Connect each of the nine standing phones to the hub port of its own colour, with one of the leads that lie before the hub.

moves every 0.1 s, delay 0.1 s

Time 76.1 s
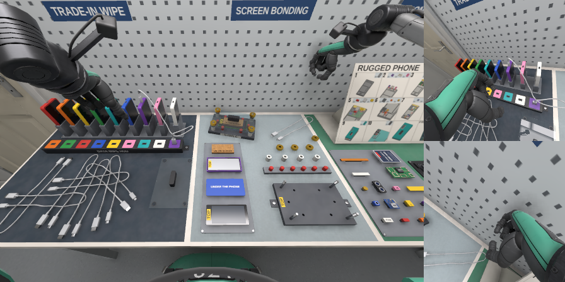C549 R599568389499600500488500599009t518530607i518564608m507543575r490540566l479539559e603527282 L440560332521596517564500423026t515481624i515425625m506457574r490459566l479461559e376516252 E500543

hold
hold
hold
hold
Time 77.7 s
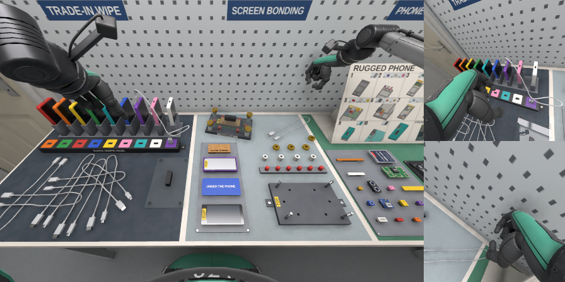C549 R599579389500600500488500599009t518530607i518564608m507543575r490540566l479539559e605532281 L440561332521596517564500423026t515481624i515425625m506457574r490459566l479461559e377516252 E500543

R500542500
R500538500e497512502
R500532500
R500526499
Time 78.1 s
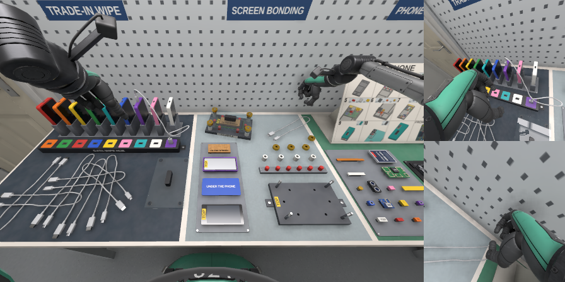C549 R599596389500600500488500599009t518530607i518564608m507543575r490540566l479539559e604538282 L440560332521596517564500423026t515481624i515425625m506457574r490459566l479461559e377516252 E500543

R500519499
R500513500
R500507500
hold
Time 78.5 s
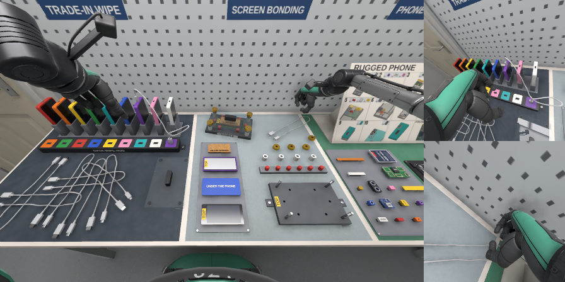C549 R599605389500600500488500599009t518530607i518564608m507543575r490540566l479539559e603541282 L440560332521596517564500423026t515481624i515425625m506457574r490459566l479461559e377516252 E500543

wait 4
R500499500
hold
hold
hold
R501506498
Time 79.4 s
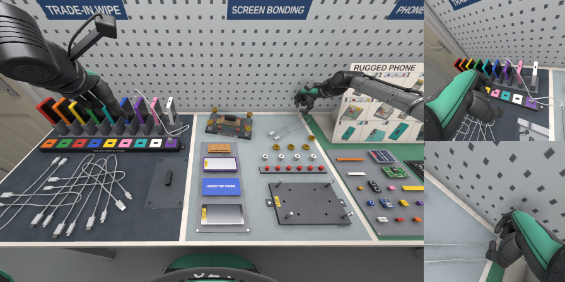C549 R599605389500600500488500599009t518530607i518564608m507543575r490540566l479539559e603542282 L440560332521596517564500423026t515481624i515425625m506457574r490459566l479461559e377516252 E500543

R502514497
R503523496
R503526497
R503525497
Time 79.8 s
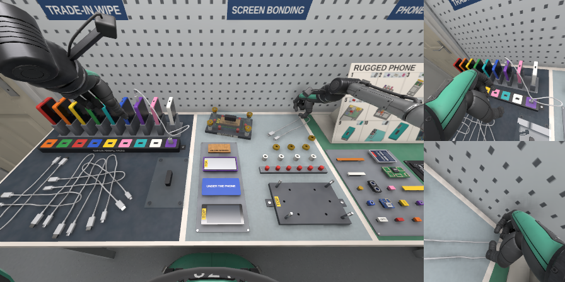C549 R600612388500600500488500599009t518530607i518564608m507543575r490540566l479539559e603544282 L440560332521596517564500423026t515481624i515425625m506457574r490459566l479461559e377516252 E500543

R502523498
R501520498500501500500
R499516499
R500511500
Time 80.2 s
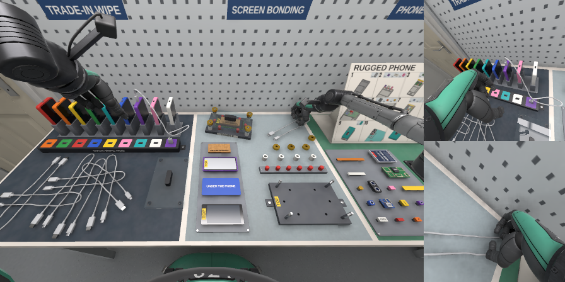C549 R601621387500600500489500599009t518530607i518564608m507543575r490540566l479539559e601549283 L440560332521596517564500423026t515481624i515425625m506457574r490459566l479461559e377516252 E500543

R500507500
R500504500
Ri500501500
hold
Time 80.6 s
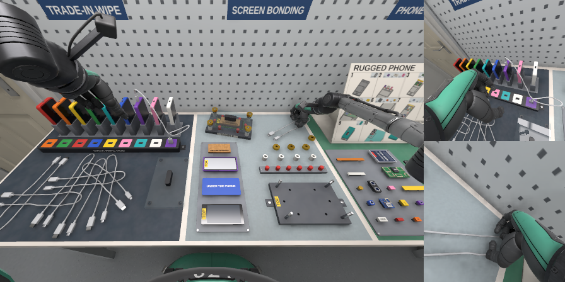C549 R601623387500600501489499599009t518530606i518564608m507543575r490540566l479539559e600550284 L440560332521596517564500423026t515481624i515425625m506457574r490459566l479461559e377516253 E500543

hold
Rt500505500i500496500
hold
Ri501496500
Ri501496500
Ri501496501
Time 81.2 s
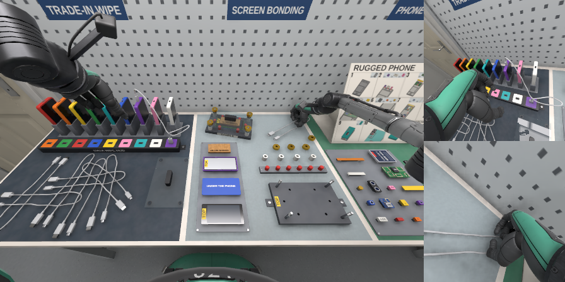C549 R601623387500600500489500599004t518533606i518560607m507543575r490540566l479539559e600550284 L440560332521596517564500423026t515481624i515425625m506457574r490459566l479461559e377516253 E500543

Rt500502501i500496501
Rt500503501i500496501
Rt500503500i500496500
Rt500503500i500495500
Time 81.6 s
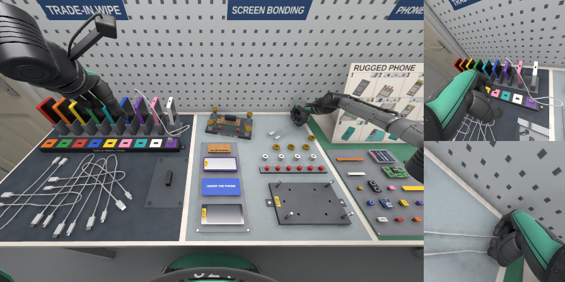C549 R601623387500600501489499599000t518536606i519556608m507543575r490540566l479539559e599550283 L440560332521596517564500423026t515481624i515425625m506457574r490459566l479461559e377516252 E500543

Rt500503500
Rt500503500i501496500
Rt500504500i501496499
Rt500504500i501495499
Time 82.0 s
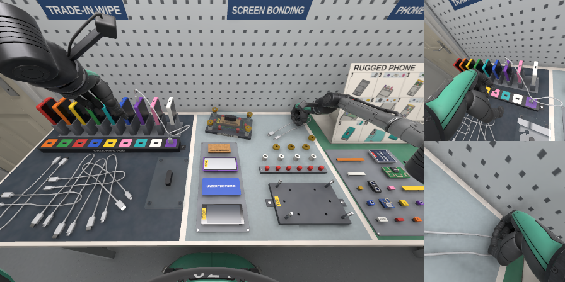C549 R601623388500600501489499599000t518538607i519552608m507543575r490540566l479539559e600550284 L440560332521596517564500423026t515481624i515425625m506457574r490459566l479461559e377516252 E500543

Rt500501499i500499499m500500499
Rt500504497i501496497m500500497r500500498l500500499
Rt500505497i501495497r500500497l501500497
R500503499m500500497r500500497
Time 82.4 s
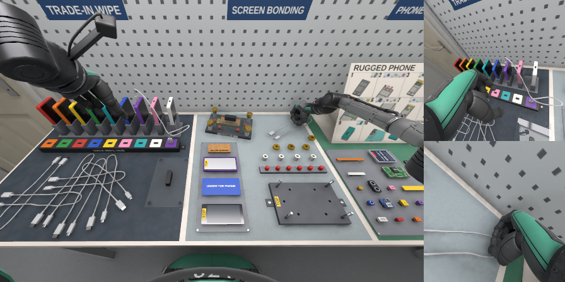C549 R601623387500600501489499599000t519539606i520552608m507543573r490540565l479539559e600550283 L440560332521596517564500423026t515481624i515425625m506457574r490459566l479461559e377516252 E500543

Ri500495498m500500497r500500497l501501497
Rm500500497r500500497
Rm500500497r500500497l500500498
Rm500500497r500500497l500500498
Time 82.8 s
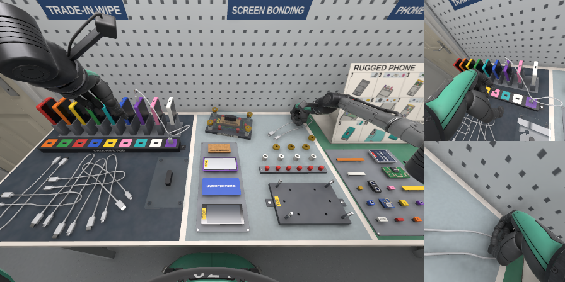C549 R601623387500600501489499599000t518539607i520552608m507543569r490540562l479540555e600550284 L440560332521596517564500423026t515481624i515425625m506457574r490459566l479461559e377516252 E500543

R500501499m500500497
R500498499m500500497r500501498l500501499
R501494499m500501498l500501499
R501490500
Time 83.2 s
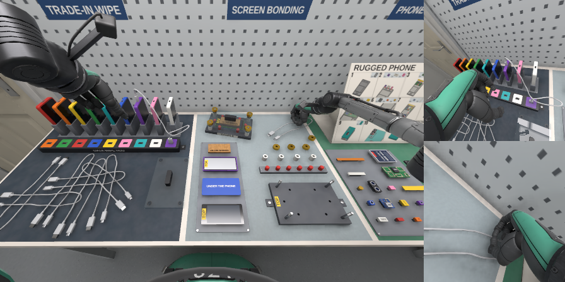C549 R601622387500600500489500599000t518539607i519552608m507544565r490540559l479540553e600550283 L440560332521596517564500423026t515481624i515425625m506457574r490459566l479461559e377516252 E500543

R500487500r500501499l500501499
R498485499e505489498
R495481498502499500500r499501499
R488476496504497501500r499501499
